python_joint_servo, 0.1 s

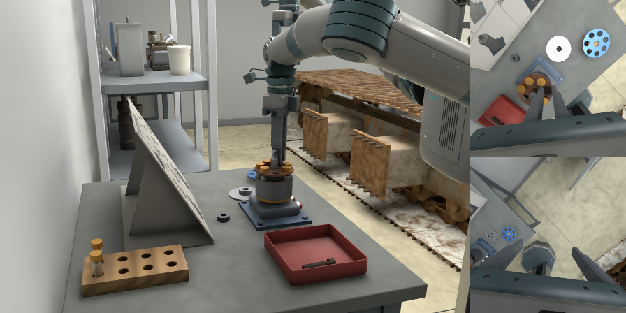R joints 145 69 -110 106 -62 114 -100, 441 -459 333, 0 0 -100, -64 -77 0, 128. L joints 114 15 -105 103 111 -78 57, 535 -7 140, 0 0 -100, -44 -90 -1, 21. Torso joints 642. Base. Camera 703 1032 470, -5 -95 -30, -100 6 -1
right.servo_j([2.523, 1.198, -1.921, 1.848, -1.089, 1.991, -1.748])
right.gripper.move(0.128)
left.servo_j([1.991, 0.258, -1.828, 1.799, 1.937, -1.354, 0.992])
left.gripper.move(0.021)
torso.move(0.642)
base.move(0.000, 0.000, 0.000)

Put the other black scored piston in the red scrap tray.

right.servo_j([2.522, 1.197, -1.921, 1.847, -1.089, 1.991, -1.749])
left.servo_j([1.989, 0.257, -1.828, 1.796, 1.937, -1.354, 0.991])
left.gripper.move(0.012)
